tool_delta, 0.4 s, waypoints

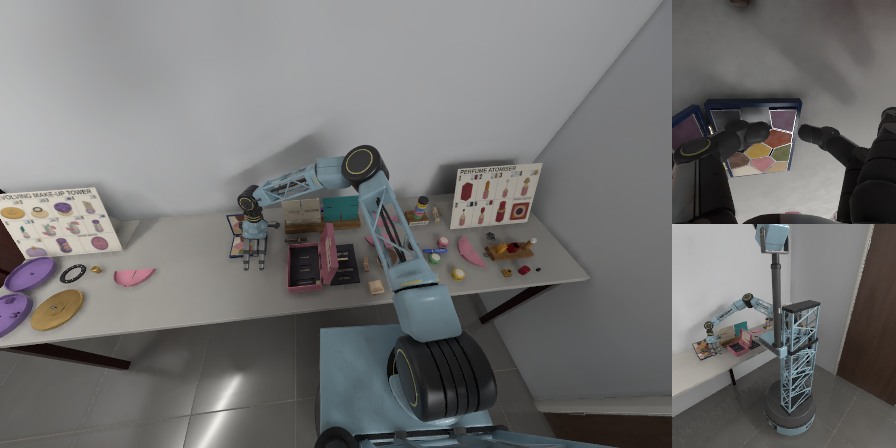R -361 877 569, -14 97 -19, 13 -17 -98, 35, tips 0 -30 158, 30 124 158, 0 28 160, -30 124 158. Base. Camera 1705, 0 78 63, 100 0 0

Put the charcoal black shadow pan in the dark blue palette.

R498503482500500500501t500500500i500501499m500500500r500500500 B500500500
